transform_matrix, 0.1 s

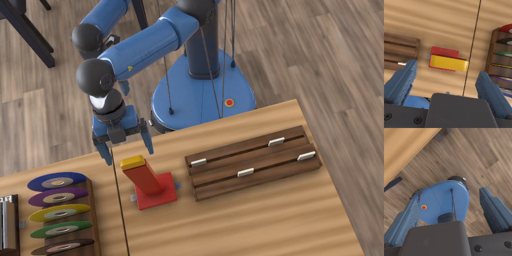R 396 -241 203, 8 -1 -100, -21 -98 -1, 94. L 660 -106 349, 40 13 -91, 31 -95 0, 94. Base. Camera 910 124 1107, -39 -10 -92, -7 99 -8
right matrix: 0.975 -0.207 0.083 0.396 -0.207 -0.978 -0.007 -0.241 0.083 -0.011 -0.996 0.203; gripper: 0.094
left matrix: 0.864 0.313 0.395 0.660 0.284 -0.950 0.131 -0.106 0.416 -0.001 -0.909 0.349; gripper: 0.094
base: 0.000 0.000 0.000

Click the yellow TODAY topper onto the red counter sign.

right matrix: 0.975 -0.207 0.084 0.395 -0.207 -0.978 -0.007 -0.241 0.084 -0.011 -0.996 0.203
left matrix: 0.881 0.312 0.356 0.618 0.287 -0.950 0.124 -0.119 0.377 -0.007 -0.926 0.351
